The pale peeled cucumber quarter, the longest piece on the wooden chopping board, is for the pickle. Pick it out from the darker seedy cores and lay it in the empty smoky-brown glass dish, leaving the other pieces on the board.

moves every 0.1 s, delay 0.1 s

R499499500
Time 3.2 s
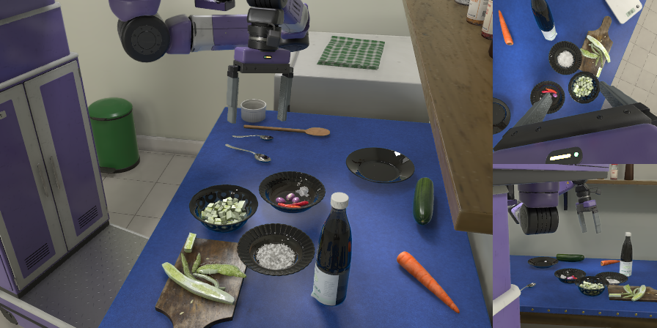C532 R504620493492597478410483461110e527596580

R497500496e500493499
R493502491500498499500e501489496
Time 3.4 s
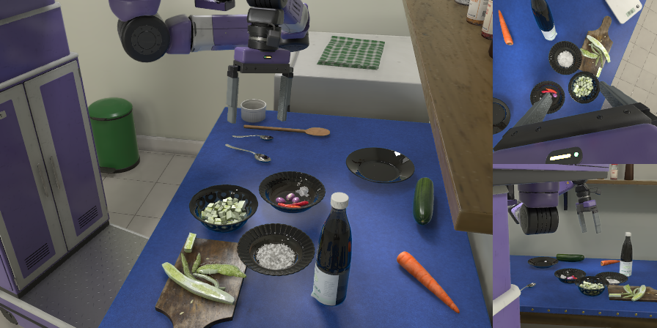C532 R504620493492597478410483461110e527596580

R487505484499496498500e503490489
R482510477499494497500e505487484
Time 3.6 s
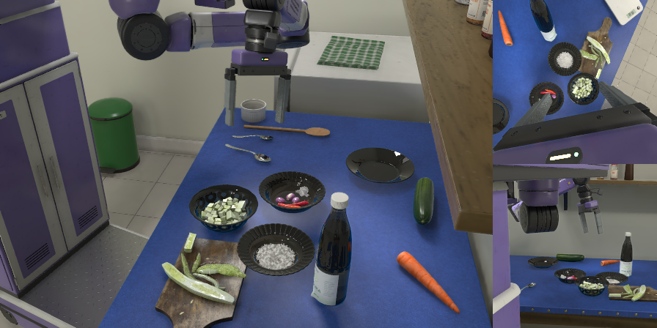C532 R503620491493597478410484459110e527594579

R478514471499492496500e505486473
R474517467498490495500e505490464
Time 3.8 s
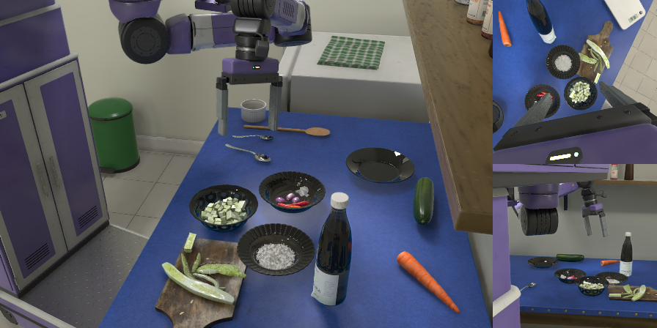C532 R498624485497597477412486454110e528591576

R471522465497488494500e504494456
R472524466497487493460
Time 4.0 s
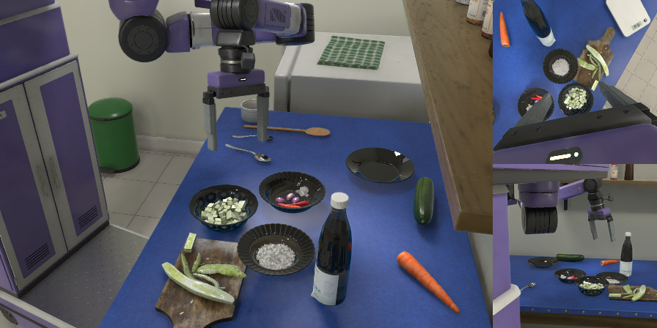C532 R492628478503597475416489447110e529589568

R473526467497486493460
R474528468497485493460
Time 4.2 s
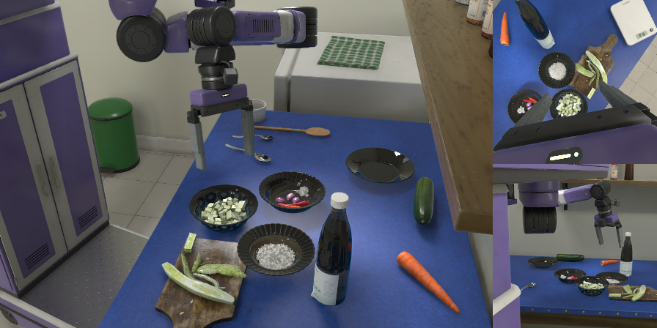C532 R487632472509596474420492441110e529587557

R475529468497485493460
R476530469497486493460
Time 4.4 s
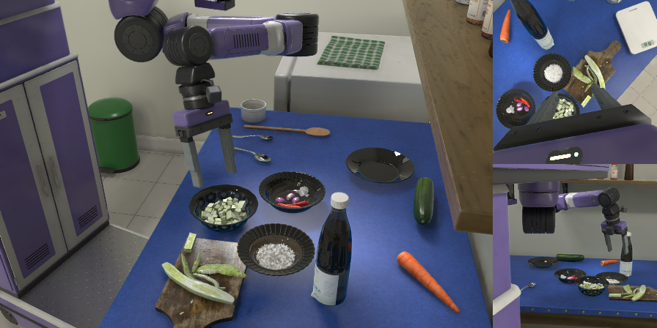C532 R480641463519595474428495431066e528587544

R477532470497486493477e481506439
R479534471497486493500e476496441
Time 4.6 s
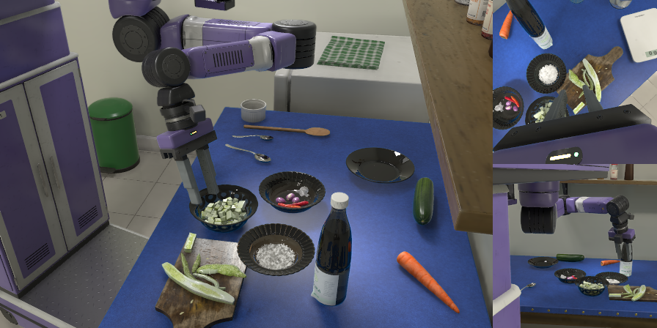C532 R475648456526593475436497424035e525589530

R482535472497487494500e476501448
R486535473498489495500
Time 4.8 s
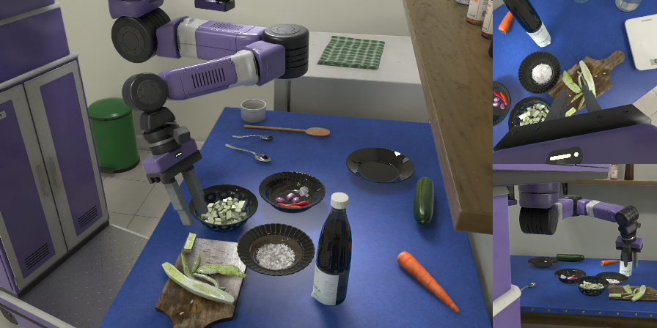C532 R471656450534591476444499417035e520588517

R490535477498491496500
R494532481498493496500
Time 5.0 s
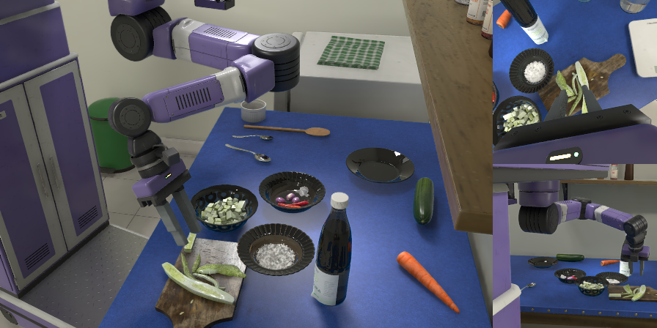C532 R468664444539589478451500413035e514591507

R498524486499496498500
R500517490
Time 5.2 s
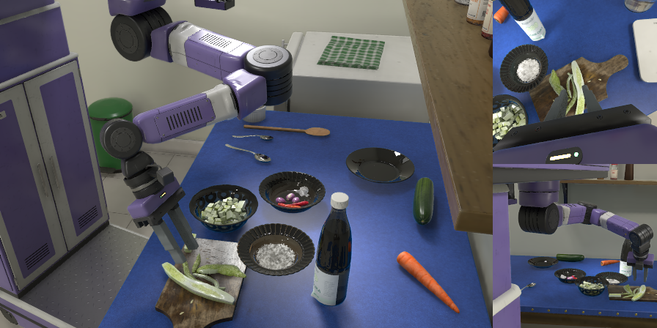C532 R467671440542588479455500411035e510596501

R501509495
R500502499499500500500
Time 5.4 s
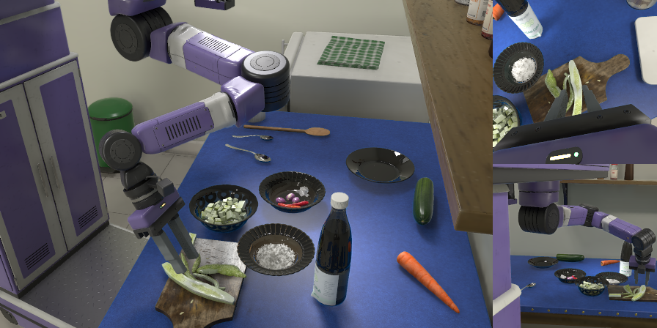C532 R468674439542588479456500410035e508599499

hold
hold
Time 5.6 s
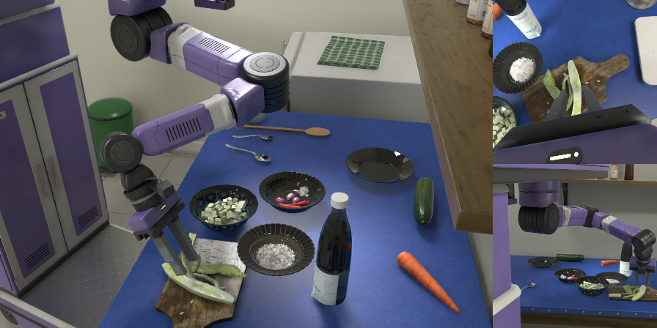C532 R468674438542588479456500410035e508599499

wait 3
R500498501
R500497501
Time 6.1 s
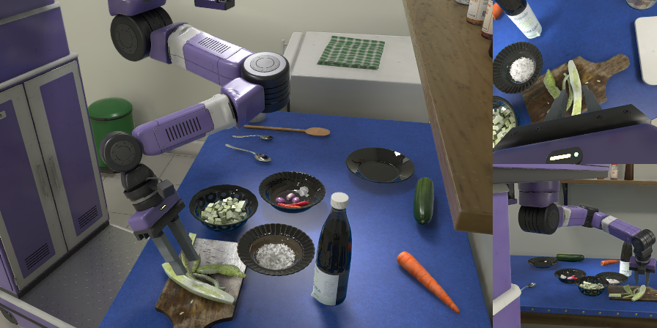C532 R468674438542588479456500410035e508600499

hold
hold
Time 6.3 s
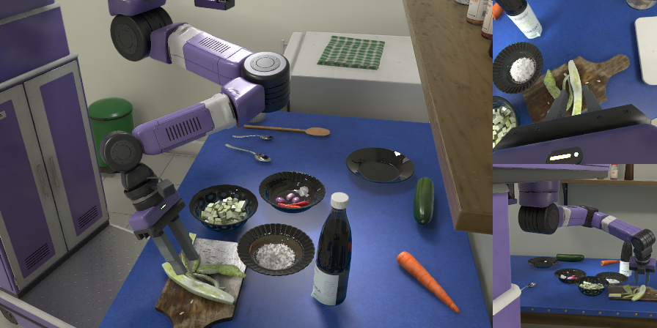C532 R468674438542588479456500410035e509599499

R500500500
R501504498
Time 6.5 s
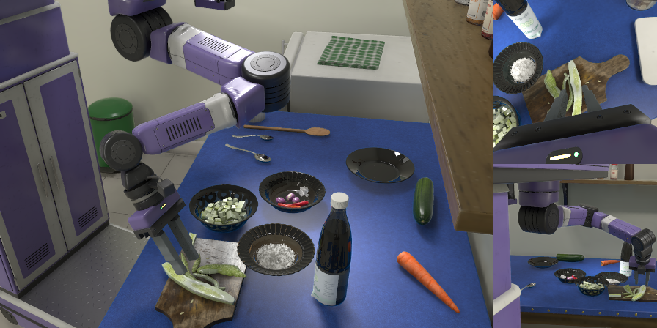C532 R468674438542588479456500410035e509599499

R503509496
R505514495500501500500
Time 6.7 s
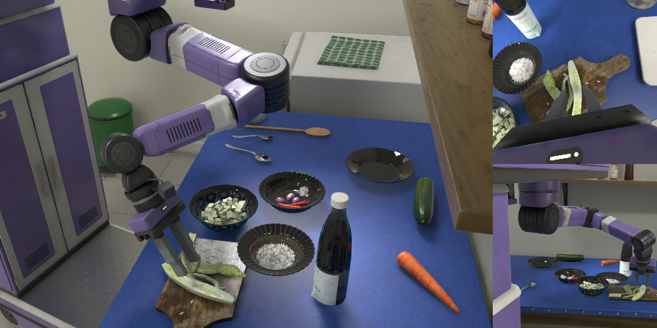C532 R468676438542588479456500410035e509600499

R506518495e500507501
R506517496e499506500
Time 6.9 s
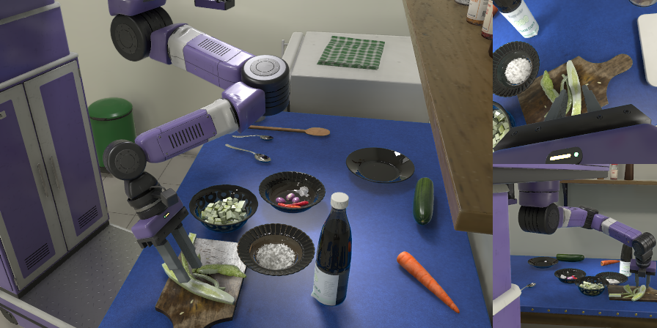C532 R470679436542588479455500411035e508601500

R505513497
R503509498
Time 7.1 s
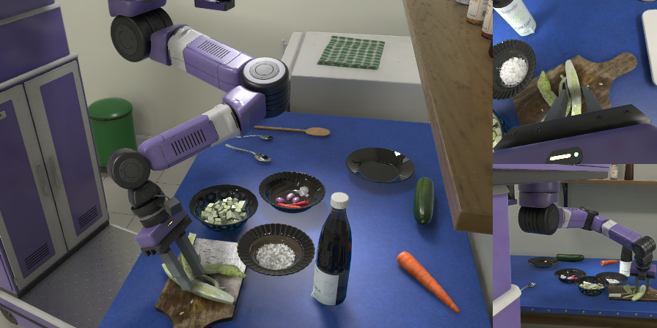C532 R471683435542588479455500411035e508603500

R502506499
R501503500
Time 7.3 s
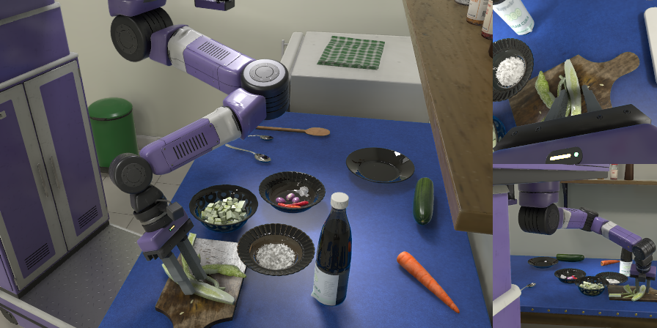C532 R471685435542588478455500411035e508604500

hold
hold
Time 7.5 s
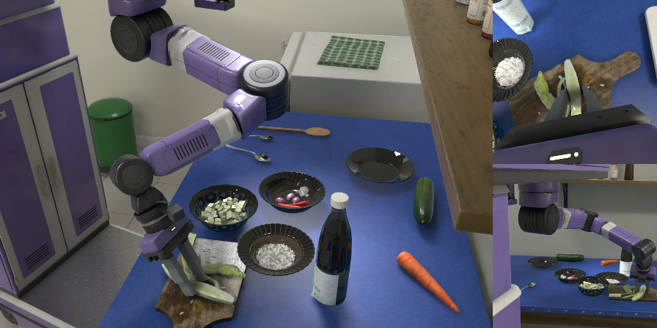C532 R472686435542588478455500411035e508604500

R500499501500500500497
hold
R500500500
R500500500500500500497
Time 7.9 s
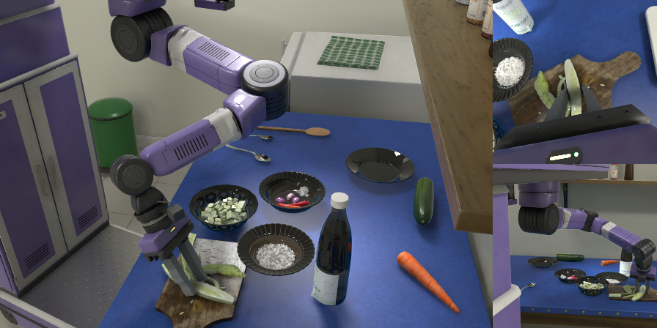C532 R472686435542588479455500411032e508604500

hold
R500499500500500500497
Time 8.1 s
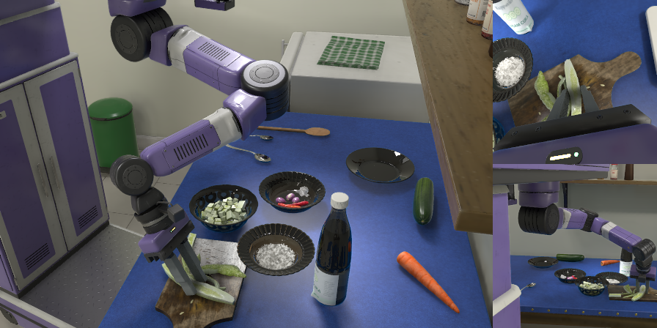C532 R472686435542588479455500411029e508604500

hold
R499500500500500500497
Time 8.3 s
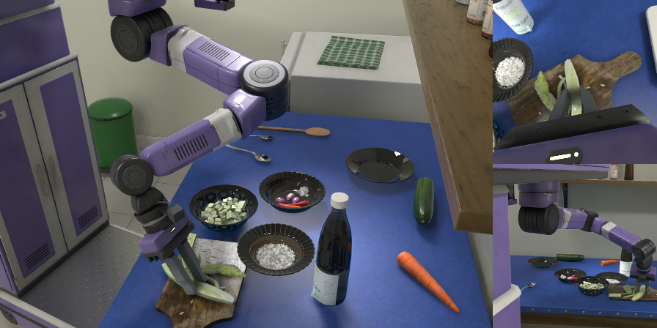C532 R472686435542588479455500411026e508604500

hold
R499500501499500500497
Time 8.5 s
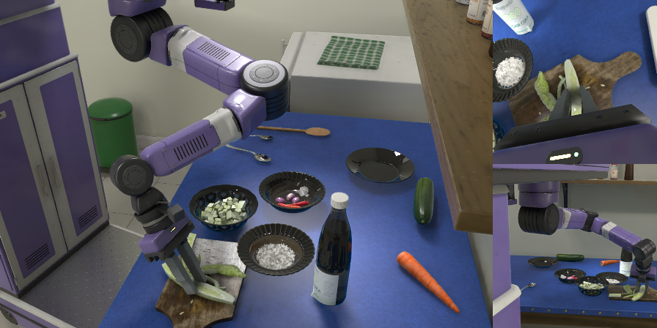C532 R472686435542588479455500411025e508604500

hold
R500500500500500500497
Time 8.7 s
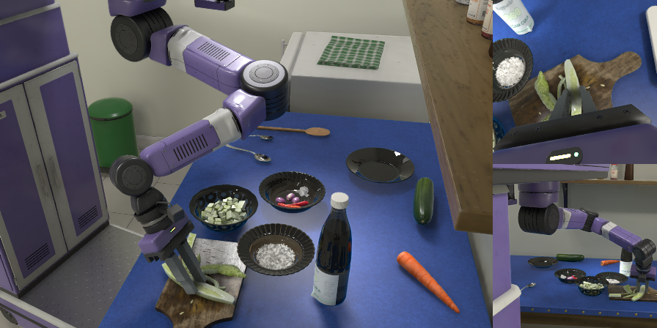C532 R472686435543588479455500411024e508604500

hold
hold
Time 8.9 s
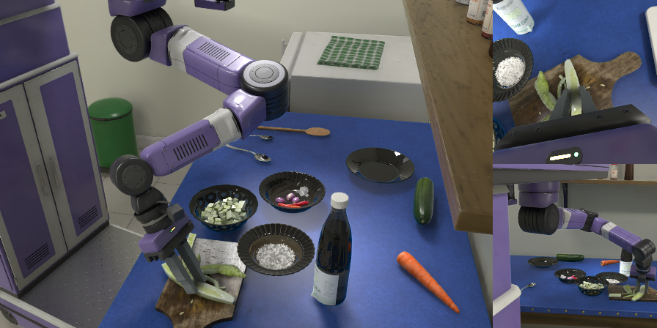C532 R472686435543588479455500411024e508604500

hold
R499500500500500500497
hold
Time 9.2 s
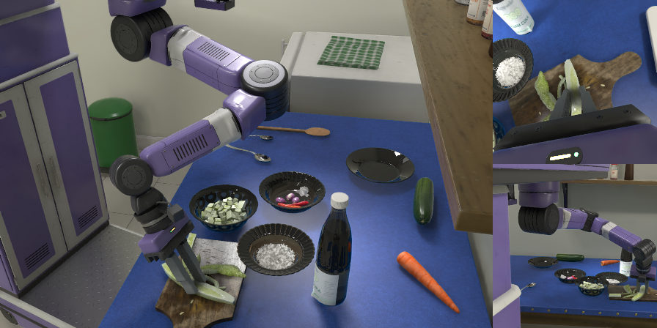C532 R472686435543588479455500411024e508604500

hold
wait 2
R500496500
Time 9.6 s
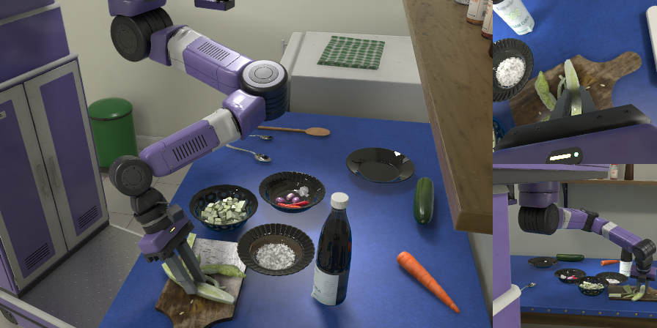C532 R472686435543588479455501411024e508604500

R500492500
R500487501
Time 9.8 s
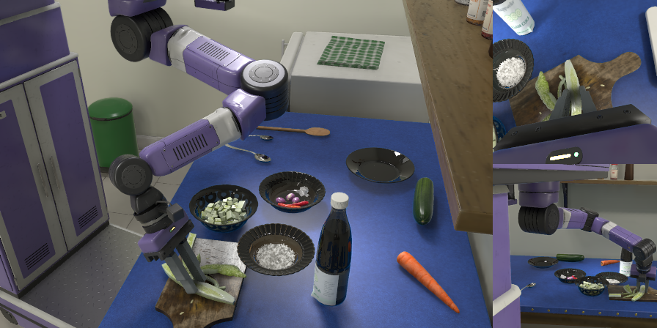C532 R472685435543588479455501411024e508604500

R500483501
R501481501
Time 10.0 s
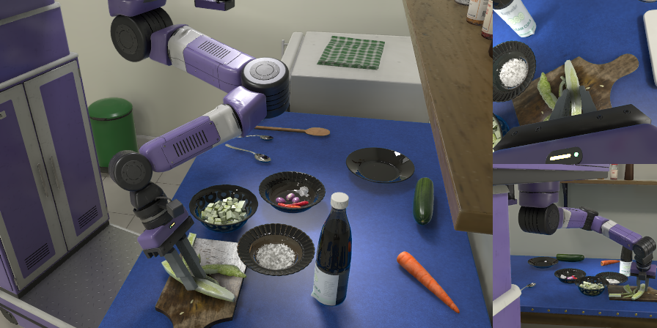C532 R472683435543588479455501411024e508603500

R501482502
R502484503
